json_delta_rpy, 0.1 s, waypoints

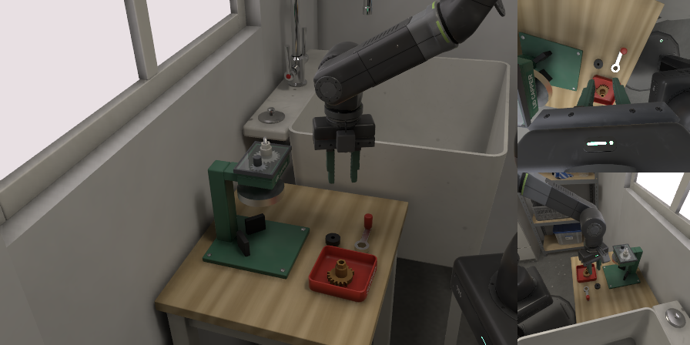R 371 -219 168, 0 0 -100, -100 5 0, 32. Camera 544 700 761, -1 -85 -53, -100 5 -7

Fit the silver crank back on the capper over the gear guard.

{"arm": {"position": {"x": -43.7, "y": 0.6, "z": -83.6}, "rotation": {"roll": 0.1, "pitch": 0.0, "yaw": -18.3}}}
